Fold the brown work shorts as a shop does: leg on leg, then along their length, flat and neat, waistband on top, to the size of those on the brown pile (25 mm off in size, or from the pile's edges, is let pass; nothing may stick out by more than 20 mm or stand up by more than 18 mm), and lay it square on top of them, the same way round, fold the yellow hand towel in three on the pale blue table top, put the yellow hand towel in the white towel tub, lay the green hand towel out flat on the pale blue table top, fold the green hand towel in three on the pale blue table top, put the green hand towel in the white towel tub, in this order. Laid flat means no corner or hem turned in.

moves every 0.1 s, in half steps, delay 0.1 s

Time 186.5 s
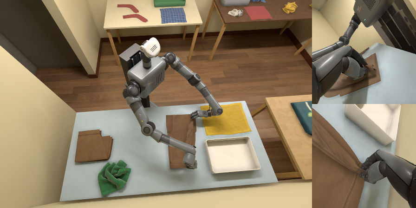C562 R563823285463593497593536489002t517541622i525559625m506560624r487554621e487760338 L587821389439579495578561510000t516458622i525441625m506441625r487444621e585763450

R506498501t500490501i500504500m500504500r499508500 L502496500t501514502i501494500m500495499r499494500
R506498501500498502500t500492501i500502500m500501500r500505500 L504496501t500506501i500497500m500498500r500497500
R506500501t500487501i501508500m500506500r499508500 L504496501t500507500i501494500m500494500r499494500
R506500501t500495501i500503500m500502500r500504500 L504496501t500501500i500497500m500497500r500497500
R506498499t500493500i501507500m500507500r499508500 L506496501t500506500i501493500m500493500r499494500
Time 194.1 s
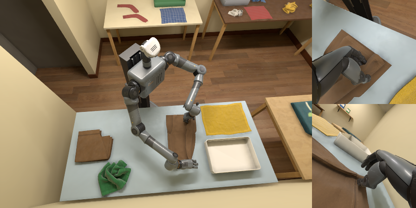C562 R573823285547588500588453500038t517519624i526574625m506574625r485575621e467779343 L581822381548587487584451477038t517481624i526426625m506426624r485425621e595750463

R504500499 L507500497
R504500499 L504500499
R502500500 Le502492499
hold
hold
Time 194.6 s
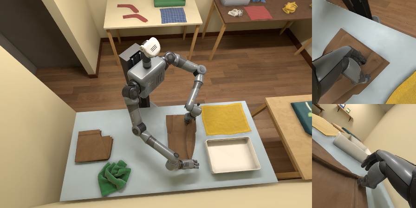C562 R574823285547588500588453500038t517520624i526574625m506574625r485575621e468778343 L583822381548587487584450477038t517481624i526426625m506426624r485425621e595749462

hold
hold
R502498500 L504498499
R504496499 L509498498
R506496499 L511498498
R508496502 L511498498
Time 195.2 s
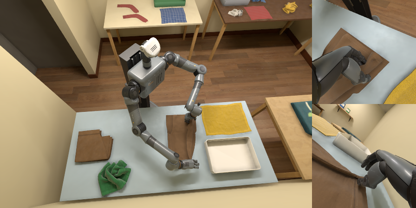C562 R574822285547588500588453500037t517520624i526574625m506574625r485575621e468778343 L584822380548587487584450477038t517481624i526426625m506426624r485425621e595749462

R506496501 L511496498
R504496501 L511496498
R504498501
L504498499
hold
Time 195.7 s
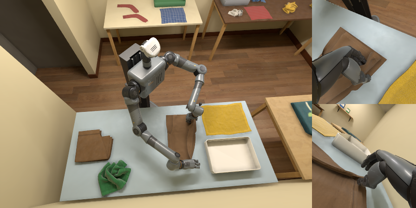C562 R576822285547588500588453500037t517520624i526574625m506574625r485575621e469778343 L586821380548587487584451477038t517481624i526426625m506426624r485425621e596749462

hold
Rr500497500 Lt500498500i500502500m500502500r500502500
Rt500505500i500497500m500499500r501493500 Lt500495500i500503500m500501500r501506500
Rt500502500m500498500r500498500 Lt500498500m500502500r500503500
Rt500506499i500497499r500496500 Lt500495499i500503499r500505500
R498500500t501513497i499492498m500495499r500496500 L498502501500500498500t501488497i499507498m500505499r500505500
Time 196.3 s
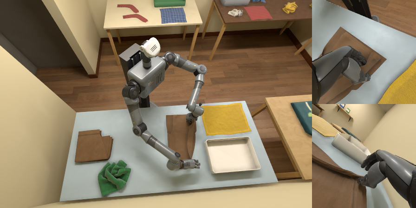C562 R576822285547588500588453500033t517523624i526571625m506572625r485570621e469778343 L586821380548587487584450477033t517478624i526429625m506428624r485430621e596749462

Rt500502500i500498500m500496500r500499500 Lt499500500i500501500m500501500r500502500
R498500500t501505499i500497500m500498500r500497500 Lt500494499i500503500m500502500r500502500
R496500501t500496501i500502501m500499500r500500499 L498502501t501484496i499509498m500505499r500502500
R496500501t500501500i500499500r500496500 Lt503471489i499517495m500509497r500503500
R496500501t501511498i500494499m500496499 L496502501t503475490i499515495m500509497r500503500
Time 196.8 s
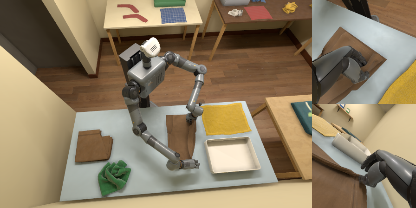C562 R575822285547588500588453500023t517529623i525568624m506569624r486566621e468778343 L586821380548587487583450477010t517462620i525438623m506434624r486434621e596749462

R496500499t500502501i500496501m500496501 Li499511497m500508498r500504500
R496502499i500497501m500496501 L496502501t502487495r500504500
R496502501t500499500i500499500m500499500r500497500 L496502501t502486494i499513496m500506499r500504500
R494502501t501514496i499492497m500496498r500495500 L495502503t503483492i499514495m500506498r500504500
R492500500t500503500i500495500m500495500r500495500 L495502503t503482492i499515495m500507498
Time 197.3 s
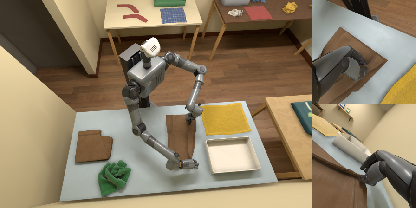C562 R574822285547588500588453500014t517533623i525562624m506564624r486562621e467778343 L585822380548587487583450477000t518455619i525441623m506440623r486440621e595749462

R492500500i500498501m500496501r501494500 L493502503r500502500
R494502501t499497502i500499501m500497501r501494500 L491502502i499516494m500507498r500502500
R496502499t499501501i500496500m500495500r501494500 L496502501t503480490i499518493m500508497r500503500
Rt500503501i500495500m500494500r501494499
Rt500504500i500495500m500494500r501494499 L500500500m500508497
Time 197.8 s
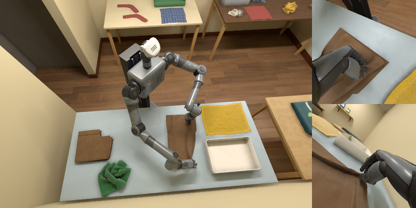C562 R572822285547588500588453500003t517537624i524556625m506557625r487553621e466779343 L583822381548586487583450477000t518456620i525440624m506441623r487444621e595749462

Rt500505500i500495500m500494500
Rt500506500i500495500m500494500
Ri500495499m500494499 Lt503479490m500508497
Rt501507499i500496499m500498499
Rt502518493i499489496m500494497 Li498519493r500501500
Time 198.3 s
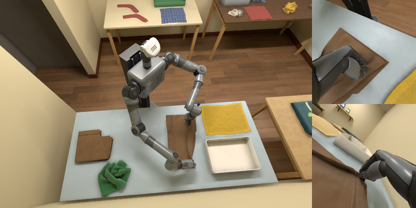C562 R572822285547588500588453500000t516540625i524552625m506549625r487548621e466779343 L583822381548587487583450477000t518456620i525440624m506442624r487445621e595749462

Rt504530486i498482492m500491495 Lt503479489
Rt506535481i498478489m500489494 Lt503478489m500509496
Rt506533482 Li498520492r500501500
Rt504523489i499485494m500494496r500502501
R500498502t502509496i499493497m500499498r500503500 Lr500501500
R502496500498502501500t501492501i501505500m500508501r499507500 Lt503477488m500509496
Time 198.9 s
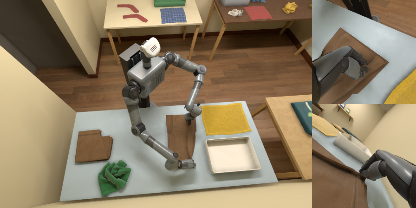C562 R572822285547588500588453500000t516544623i524551625m506550625r487549621e466779343 L583822381548587487583450477000t518456620i525441625m506442624r487447621e595749462

R504494501t501497500i500502500m500503500r500503500
R504494501500500500500t501494500i501507500m500507500r499507500
R504498501t501500500i500504500m500500499r500501500
R504498501t501495500i501507499m500505500r499506500 Lr500501500
R504498501t500498500i500503500m500502500r500502500
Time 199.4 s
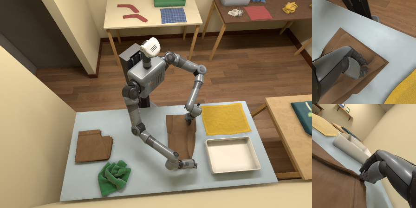C562 R573821285547588499588453499001t517538624i524556625m506556624r487556621e466779343 L583822381548587487583450477000t518456620i525441625m506443624r487447621e595749462

R504498501t500493500i501507500m500507500r499507500
R506500501500500502500t500498500i500502500m500502500r500502500
R506504501500500508500t500493500i501507500m500506500r499506500
R506508501501500515500t500498500i500502500m500502500r500502500
R506510499500498516500t500493500i501507500m500507500r499507500
